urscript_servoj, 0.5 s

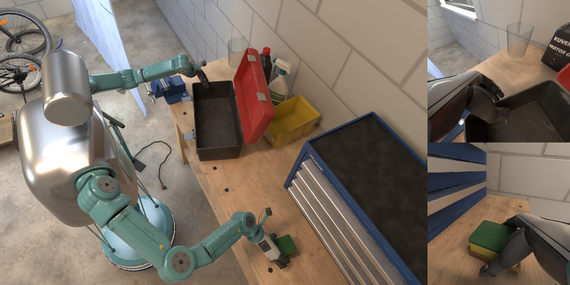R joints 52 62 -66 80 21 -68 145, 552 -563 906, 57 -6 -82, -11 -99 0, 86, tips 15 -4 125, 21 97 125, 4 97 125. L joints 52 29 -33 84 23 -89 107, 633 275 985, 38 -42 -82, -33 -89 31, 26, tips 15 -27 125, 21 -67 125, 4 -68 125. Torso joints 357. Camera 215 -677 2027, 24 49 -84, 90 -43 0
servoj([0.9097, 1.0813, -1.1594, 1.3987, 0.3661, -1.1804, 2.5232]) # right
rq_move(27) # right
set_thumb([0.015, -0.004, 0.125]) # right
set_index([0.021, 0.097, 0.125]) # right
set_middle([0.004, 0.097, 0.125]) # right
servoj([0.9050, 0.5037, -0.5833, 1.4732, 0.3937, -1.5521, 1.8727]) # left
rq_move(187) # left
set_thumb([0.015, -0.027, 0.125]) # left
set_index([0.021, -0.067, 0.125]) # left
set_middle([0.004, -0.068, 0.125]) # left
set_torso([0.357])

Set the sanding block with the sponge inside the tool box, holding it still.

rq_move(87) # right
set_thumb([0.015, 0.006, 0.125]) # right
set_index([0.021, 0.083, 0.125]) # right
set_middle([0.004, 0.084, 0.125]) # right
servoj([0.9049, 0.5052, -0.5843, 1.4744, 0.3949, -1.5515, 1.8749]) # left
rq_move(218) # left
set_thumb([0.015, -0.033, 0.125]) # left
set_index([0.021, -0.062, 0.125]) # left
set_middle([0.004, -0.063, 0.125]) # left
